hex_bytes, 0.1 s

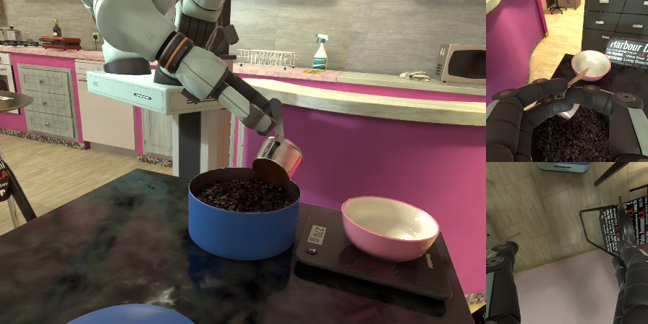R -671 96 745, 0 100 0, 74 0 -67, 152, tips 0 -92 177, 15 90 178, -15 90 178. L 57 129 551, 83 56 4, 4 0 -100, 0, tips 0 9 158, 15 -8 160, -15 -1 158. Camera 1074, 2 33 94, 100 -6 0

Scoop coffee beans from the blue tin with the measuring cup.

7FC7F88008008008020008008008008008008008008008007FA8057F67FF800801FFF800800800800800800800800800
